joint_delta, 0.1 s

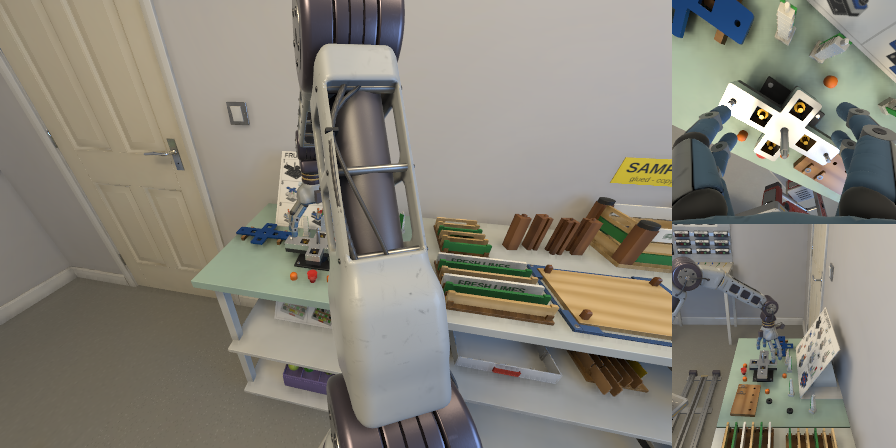R joints 39 28 97 1 54 79, 748 -357 113, 1 1 -100, -48 -88 -1, 118, tips 18 -67 147, 18 67 146, -18 67 146, -18 -67 147. Torso joints 316. Base. Head -52 31. Camera 295 119 511, 52 -68 -51, -79 -61 0

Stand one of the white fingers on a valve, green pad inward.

R491536424496545601500t500500500i500500500m500500500 B500500500
